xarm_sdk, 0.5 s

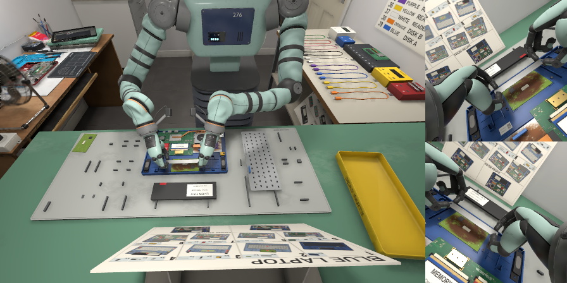R 519 -214 38, -1 33 -94, 100 6 1, 3, tips 14 28 90, 15 50 92, 5 37 56. L 517 -108 36, -1 -32 -95, -100 4 -1, 3, tips 15 -28 90, 15 -50 92, 5 -37 56. Base. Camera 928 -59 581, -68 -1 -73, 1 100 -1
right.set_servo_cartesian([519.1, -213.6, 37.5, 179.4, -19.1, 93.9])
right.set_gripper_position(32)
right.move_thumb(14.3, 27.5, 90.2)
right.move_index(15.1, 49.7, 91.9)
right.move_middle(5.4, 36.6, 56.1)
left.set_servo_cartesian([517.3, -107.5, 36.2, -179.6, -18.8, -92.2])
left.set_gripper_position(29)
left.move_thumb(14.9, -27.9, 90.2)
left.move_index(15.0, -49.7, 92.1)
left.move_middle(5.5, -36.6, 56.1)
base.move(0.0, 0.0, 0.0)

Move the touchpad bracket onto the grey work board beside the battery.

right.set_servo_cartesian([592.5, -218.3, 41.1, 179.3, -19.1, 93.8])
right.set_gripper_position(0)
right.move_thumb(15.6, 30.9, 88.7)
right.move_index(15.4, 46.9, 90.1)
right.move_middle(5.4, 37.0, 56.0)
left.set_servo_cartesian([590.9, -112.2, 39.6, -179.3, -19.1, -92.3])
left.set_gripper_position(0)
left.move_thumb(15.0, -30.2, 89.2)
left.move_index(15.4, -47.0, 90.8)
left.move_middle(5.5, -36.7, 56.2)
